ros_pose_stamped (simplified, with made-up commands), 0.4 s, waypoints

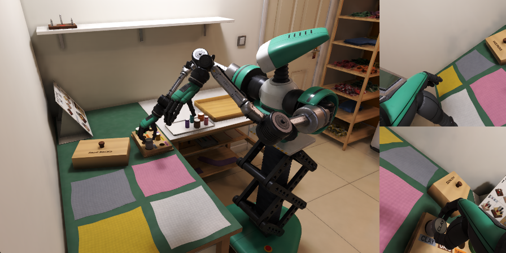R 565 -378 89, 0 0 -100, 98 -19 0, 34, tips 15 21 124, 24 70 125, 6 71 125, -10 42 56, -22 42 51. L 566 -4 375, 0 1 -100, -100 0 0, 96, tips 15 12 123, 21 -106 124, 4 -106 125, -13 -107 122, -28 -104 102. Base. Camera 992 795 815, -45 -76 -47, -86 50 0
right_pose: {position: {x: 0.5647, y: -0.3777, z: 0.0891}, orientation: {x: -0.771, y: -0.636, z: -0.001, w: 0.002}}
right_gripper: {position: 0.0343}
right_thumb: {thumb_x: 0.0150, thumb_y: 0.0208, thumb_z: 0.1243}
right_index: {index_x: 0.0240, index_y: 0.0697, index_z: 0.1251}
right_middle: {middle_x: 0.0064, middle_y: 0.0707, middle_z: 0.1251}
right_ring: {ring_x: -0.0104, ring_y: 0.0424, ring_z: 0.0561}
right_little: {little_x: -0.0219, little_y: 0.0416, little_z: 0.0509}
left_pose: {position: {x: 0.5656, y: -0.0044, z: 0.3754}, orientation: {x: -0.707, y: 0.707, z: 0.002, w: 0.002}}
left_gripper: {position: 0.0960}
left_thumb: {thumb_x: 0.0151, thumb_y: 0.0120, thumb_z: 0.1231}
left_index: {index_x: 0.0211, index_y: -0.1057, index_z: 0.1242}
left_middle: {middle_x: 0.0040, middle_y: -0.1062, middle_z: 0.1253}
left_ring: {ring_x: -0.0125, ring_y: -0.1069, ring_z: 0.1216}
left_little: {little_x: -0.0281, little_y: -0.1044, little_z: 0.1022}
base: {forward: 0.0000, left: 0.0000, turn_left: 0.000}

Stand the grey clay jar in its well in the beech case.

right_pose: {position: {x: 0.5647, y: -0.3777, z: 0.0851}, orientation: {x: -0.774, y: -0.633, z: 0.000, w: -0.003}}
right_gripper: {position: 0.0194}
right_thumb: {thumb_x: 0.0161, thumb_y: 0.0356, thumb_z: 0.1214}
right_index: {index_x: 0.0229, index_y: 0.0623, index_z: 0.1234}
right_middle: {middle_x: 0.0061, middle_y: 0.0643, middle_z: 0.1226}
right_ring: {ring_x: -0.0106, ring_y: 0.0426, ring_z: 0.0559}
right_little: {little_x: -0.0215, little_y: 0.0416, little_z: 0.0508}
left_pose: {position: {x: 0.5647, y: -0.0038, z: 0.3759}, orientation: {x: -0.707, y: 0.707, z: 0.000, w: 0.000}}
base: {forward: 0.0002, left: 0.0000, turn_left: 0.000}
